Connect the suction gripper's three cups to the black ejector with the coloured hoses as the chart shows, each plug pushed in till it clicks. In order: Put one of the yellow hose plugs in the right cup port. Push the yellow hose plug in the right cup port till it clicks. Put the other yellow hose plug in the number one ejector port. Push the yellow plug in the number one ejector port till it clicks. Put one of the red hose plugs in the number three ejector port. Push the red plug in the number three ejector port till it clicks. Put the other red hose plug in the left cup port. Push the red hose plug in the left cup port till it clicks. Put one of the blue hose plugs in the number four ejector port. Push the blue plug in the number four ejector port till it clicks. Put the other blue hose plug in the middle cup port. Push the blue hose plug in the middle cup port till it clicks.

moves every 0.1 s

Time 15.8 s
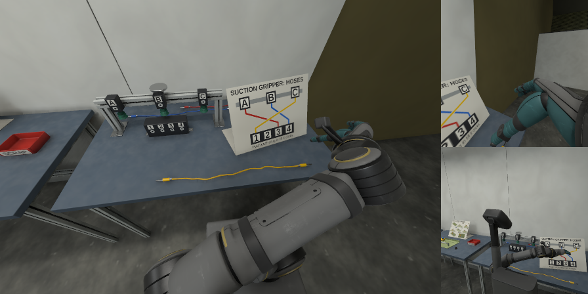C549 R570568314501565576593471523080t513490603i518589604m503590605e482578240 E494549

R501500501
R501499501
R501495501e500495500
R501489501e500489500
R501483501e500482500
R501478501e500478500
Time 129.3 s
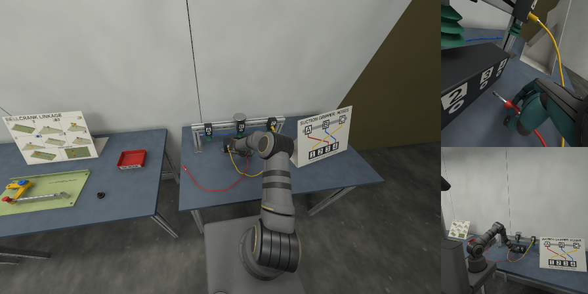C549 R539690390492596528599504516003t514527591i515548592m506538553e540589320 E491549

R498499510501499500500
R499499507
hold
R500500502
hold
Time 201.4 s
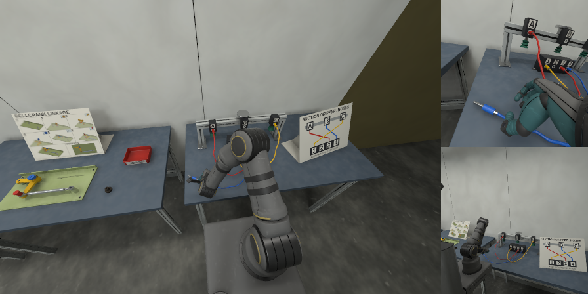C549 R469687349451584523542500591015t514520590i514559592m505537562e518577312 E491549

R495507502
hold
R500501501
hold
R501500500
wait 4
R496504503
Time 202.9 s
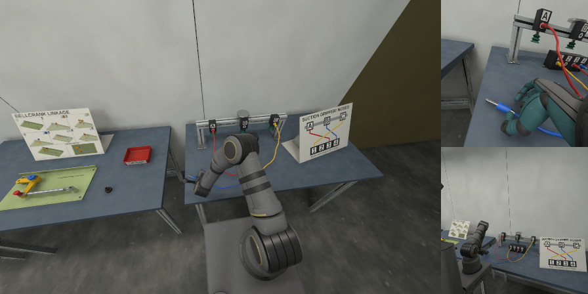C549 R461695353450584522540500592015t514520590i514559592m505537562e512587316 E491549

R492513504
R496509503
hold
R499502500m500500501
hold
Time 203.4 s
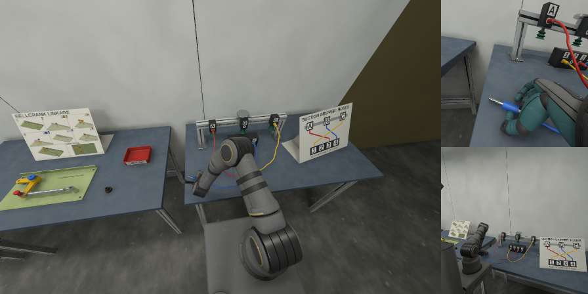C549 R459699354450584521539500592015t514520590i514559591m505537562e510591318 E491549

hold
hold
Rt500505501i500496501
R500501500
Ri500496500
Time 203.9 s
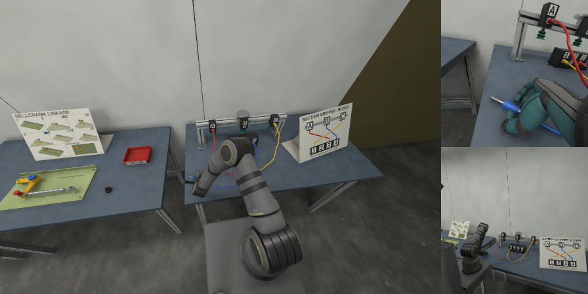C549 R459699354450584521539500592011t515523591i514556591m505537562e510591318 E491549

Rt499498500i500495500
Ri501495500
Rt499497500i501495500
Ri500495500
Ri500495500
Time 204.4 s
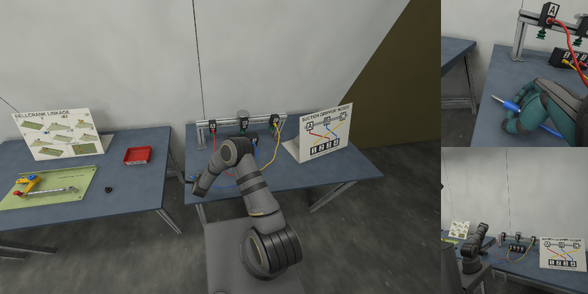C549 R459699355450584521539500592008t515522590i515549591m505537562e510592318 E491549

Ri500495500
Ri500495500
Rt499501500i500499500
Rt500507498i501496497m500500498
Rt501511496i502492494m500500497
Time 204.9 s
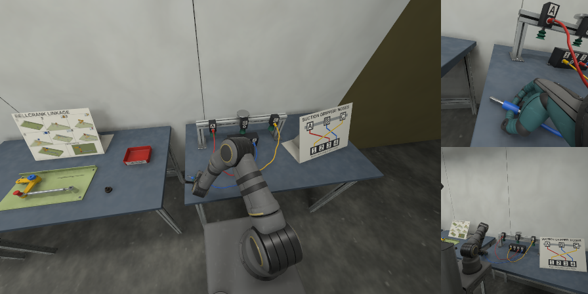C549 R459699354450584521539500592006t515523590i516545591m505537562e510592318 E491549

R501501500t500512495i502490493
Ri502488493m500500497
Rt500511495
Ri502488493m500500497
hold
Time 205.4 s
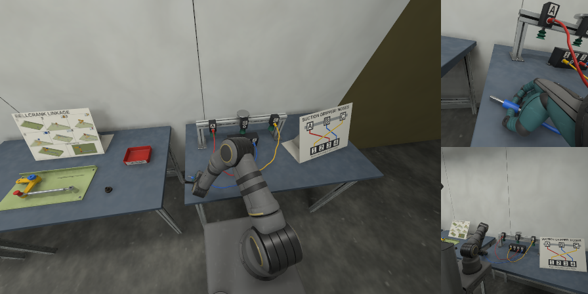C549 R459699354450584521539500592003t516525590i517546592m505537558e510592318 E491549

hold
R501500500m500500498
hold
hold
R502495500500500501500m500500498
R503490501
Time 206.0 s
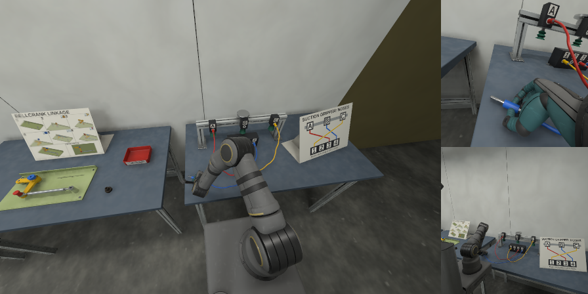C549 R459698354449584521539500592003t515526590i516546592m505537554e510591317 E491549

R506482502500500502500t500508496i502489493m500501498
R508476503500502502500t500504498i502492496
R513467505500504502500t500503498i501493496
R516459508501506502500
R522453512500509501500t500504498i500492495
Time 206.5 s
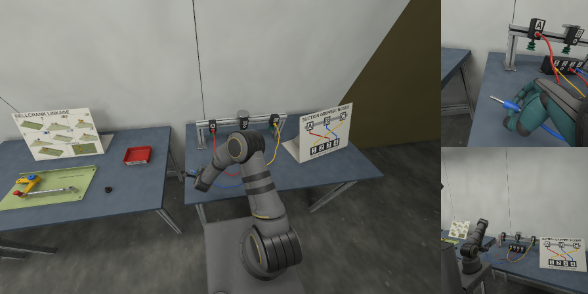C549 R464684357448582525544501590004t515526590i515547592m505538553e515580314 E491549

R526450514500511500500
R530450516499513499500t500505498i502491495
R533451518499514498500t500506497i502490494
R536456520499515498500t501508496i502488493e516472471
R540463521499516498500t501509496i501487492
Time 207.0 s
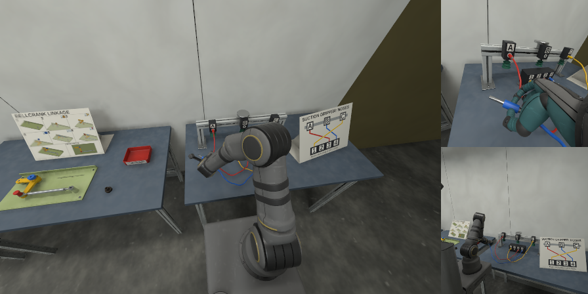C549 R479662365456583534562501578004t515526590i516546592m505538553e522563300 E491549

R545471523499517499500t502510495i502487491
R549478525499517499500t501509495i502488492
R553486526499517500500t501508496i502489493
R555491527499518500500t500504498i501493496
R555494528499518500500t500503498
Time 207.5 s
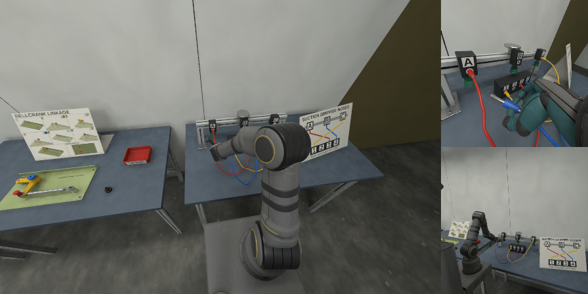C549 R502654377467584543581502558004t515526590i515546592m505538553e528559295 E491549

R553496528499517499500
R549499528498516499500
R546501527497516498500
R541503528496516498500
R538505528495515498500
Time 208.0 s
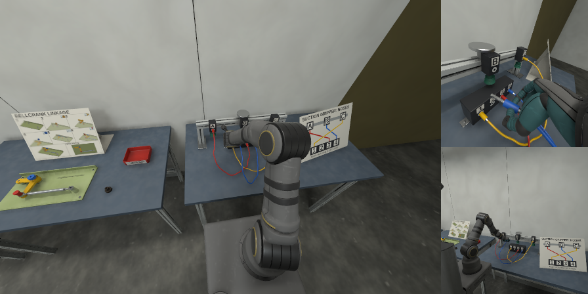C549 R524654389481586546594502535004t516525590i515546592m505538553e532563300 E491549

R534506527494514498500
R532506525494513498500t500504498i502491495
R526506522495511498500t499506497i502490494
R522505518496509499500t500507497i503489493
R516503513497506499500t500508496i502488492
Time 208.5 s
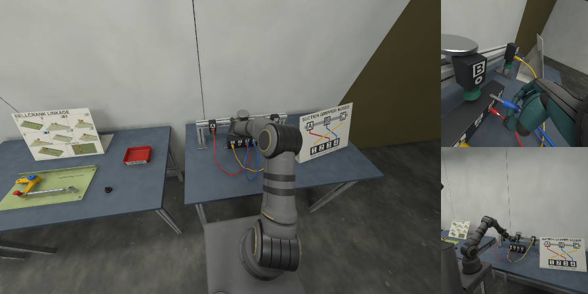C549 R537657399491591541598502517004t515526590i515546592m505538553e535572310 E491549

R511502509498504499500t500510495i502487491
Rt500508496i503488492
R502500503500501500500t500507497i502489494
R501499501t500503499i502493496
hold
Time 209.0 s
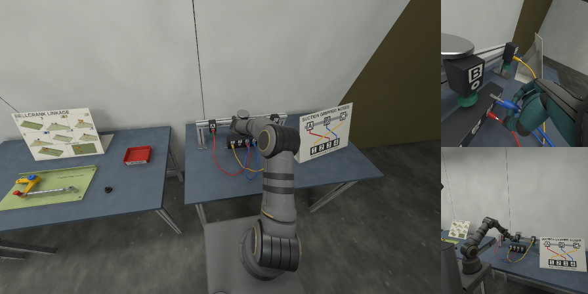C549 R539657401492591540599502515004t515525591i517546592m505538553e536574312 E491549

Rt500503498
hold
hold
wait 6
R500500502
R500500505501500500500
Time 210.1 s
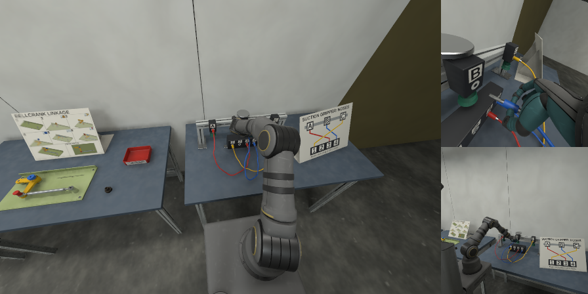C549 R539657401492591540599502515004t515525591i518546592m505538553e536574312 E491549

R500501508502500500500
R500501511503500500500
R500501513503500501500
R499500513503500501500
R500500510t501505497i500491494
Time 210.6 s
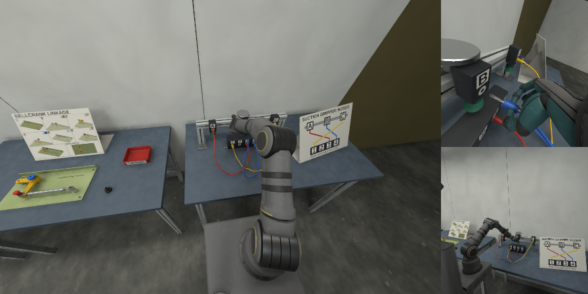C549 R539658406492590544599502514004t515525591i518546592m505538553e535578314 E491549

R500500507502500500500t501504498i499492495
R500500504
hold
R500499501i501493496
hold
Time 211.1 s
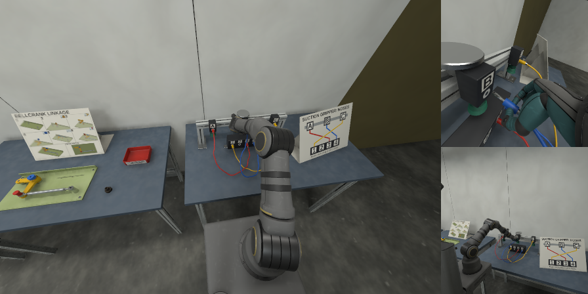C549 R539658408492589545599502514004t517525591i515546592m505538553e535579315 E491549

hold
hold
hold
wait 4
R500500500498500500500
R500500500496500500500
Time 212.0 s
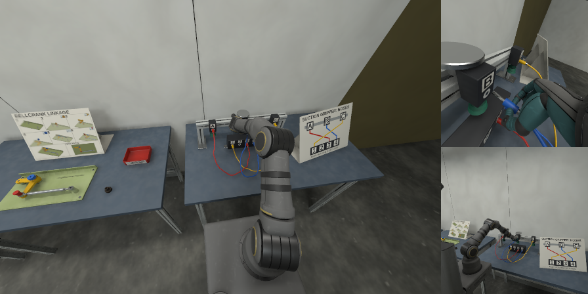C549 R539658409492589544599502515004t517525591i515546592m505538553e535579315 E491549

R500499500493500499500
R500499500491500499500
R500499499489500498500
R500499499489500499500t498504498
R500499499491500499500
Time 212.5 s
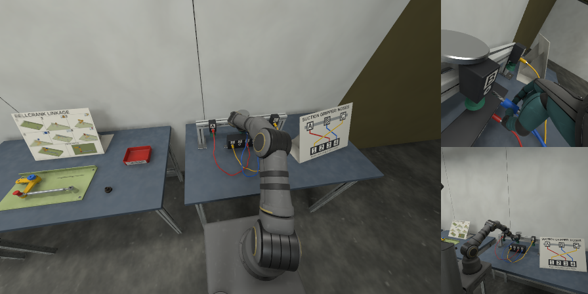C549 R539658408494595530599502514004t517525591i515546592m505538553e535583317 E491549

R500499500494500499500
hold
hold
hold
hold
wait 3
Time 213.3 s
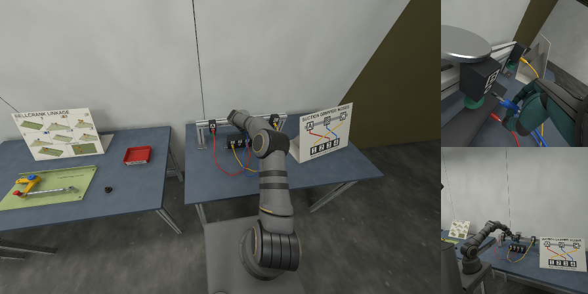C549 R539658408494596527599502514004t516525591i515546592m505538553e535585318 E491549

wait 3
R501499502
R501499503
R500499505
R500499505
R500499506
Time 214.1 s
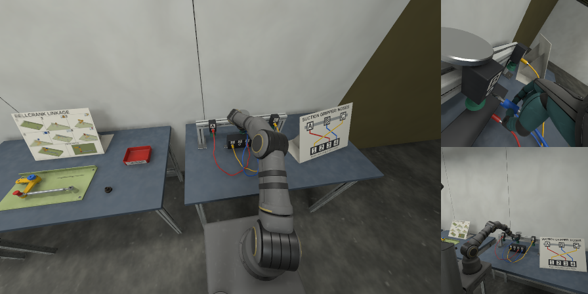C549 R539658409494596527599502514004t516525591i515546592m505538553e535586319 E491549

R500499506
R500500505
R499500504i502492495
Rt500506497i502491494
R500500503t501507497i502490494
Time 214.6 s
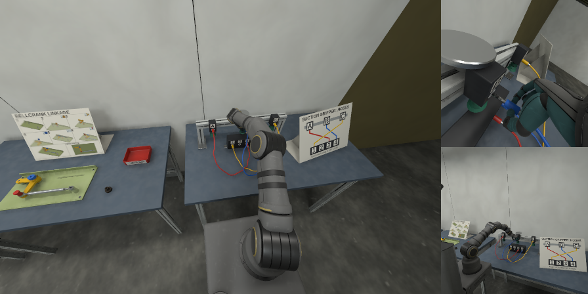C549 R538658411494596527599502514004t514525591i517546592m505538553e534588320 E491549

Rt501508496i501488493
Rt502509496i502487492
Rt502511495i503487492
R500500502
R501500499
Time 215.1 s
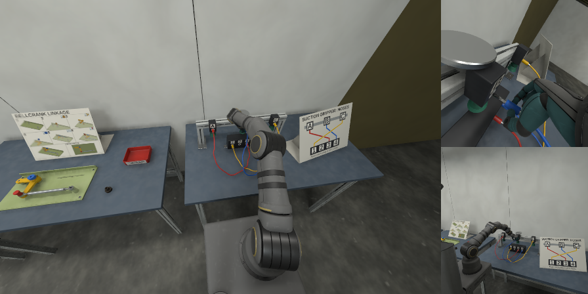C549 R538657411494596527599502514004t514525591i516546592m505538553e534588320 E491549

R501500496
R502500492
R502499489t501509496i502489493
R503499487t501505497i502492495
R503499488499500500500t501503498i501493496
